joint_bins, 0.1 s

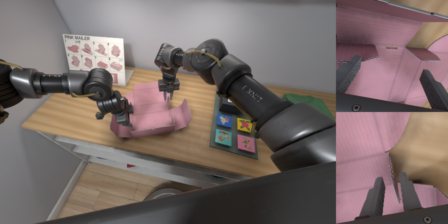R joints 90 -5 -132 38 -60 36 -38, 656 -108 69, -5 5 -100, 0 -100 -5, 24. L joints 91 20 -107 108 -67 -26 85, 541 116 100, 37 -9 -93, 93 0 37, 93. Torso joints 759. Head -10 53. Camera 121 -13 646, 59 -10 -80, -17 -98 0

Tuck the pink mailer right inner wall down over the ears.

124 126 124 123 131 131 128 0 128 128 128 128 128 128 128 221 128 128 128
